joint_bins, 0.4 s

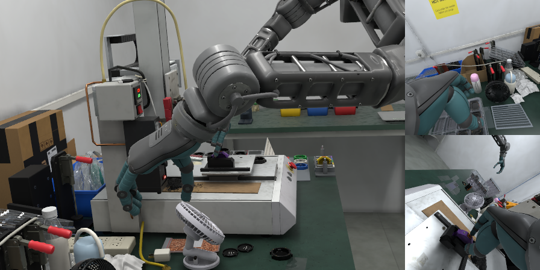R joints 70 27 -119 77 -39 24 73, 483 -40 214, 23 14 -96, -29 95 7, 12, tips 15 28 125, 15 65 126, 6 43 74, -10 40 66. L joints -40 30 63 94 78 -66 -17, 230 690 367, 16 -29 -94, -88 -48 0, 60, tips 15 -9 125, 21 -84 125, 5 -84 125, -13 -85 122. Torso joints 621. Base. Camera -155 1274 629, 45 -86 -24, -89 -45 -7

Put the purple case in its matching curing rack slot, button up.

128 128 128 128 128 128 128 4 128 134 128 129 122 128 128 128 128 128 128 128 128 128 128 128 128 128 128 159 128 128 128 128 128 128 128 128 128 128 128 128 128 128 128 128
